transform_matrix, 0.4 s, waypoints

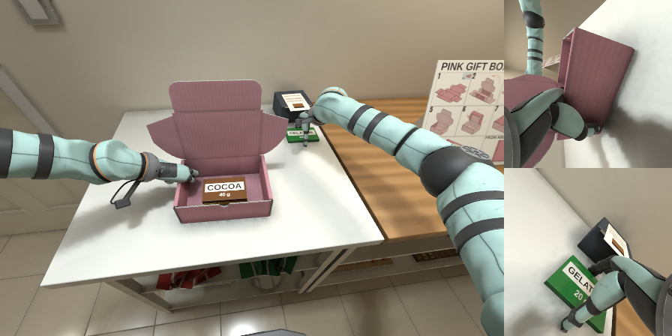R 714 -276 871, 2 1 -100, 100 -4 2, 81, tips 13 -11 103, 17 88 105, 3 89 105. L 542 104 883, 50 -9 -86, 8 100 -6, 5, tips 13 -28 104, 18 -45 105, 4 -46 104. Base. Head -8 38. Camera 171 -12 1322, 66 -11 -74, -14 -99 2
right matrix: 0.035 0.999 0.024 0.714 0.999 -0.036 0.008 -0.276 0.009 0.024 -1.000 0.871; gripper: 0.081; thumb: 0.013 -0.011 0.103; index: 0.017 0.088 0.105; middle: 0.003 0.089 0.105
left matrix: -0.865 0.076 0.495 0.542 0.038 0.996 -0.087 0.104 -0.500 -0.056 -0.864 0.883; gripper: 0.005; thumb: 0.013 -0.028 0.104; index: 0.018 -0.045 0.105; middle: 0.004 -0.046 0.104
base: 0.000 0.000 0.000
head: -0.140 0.657

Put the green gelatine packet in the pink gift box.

right matrix: 0.036 0.999 0.005 0.714 0.999 -0.036 0.006 -0.276 0.006 0.004 -1.000 0.869; gripper: 0.077; thumb: 0.013 -0.001 0.104; index: 0.017 0.082 0.105; middle: 0.004 0.084 0.105
left matrix: -0.864 0.077 0.497 0.542 0.038 0.995 -0.089 0.104 -0.502 -0.058 -0.863 0.883; gripper: 0.000; thumb: 0.015 -0.039 0.101; index: 0.017 -0.036 0.101; middle: 0.004 -0.045 0.103
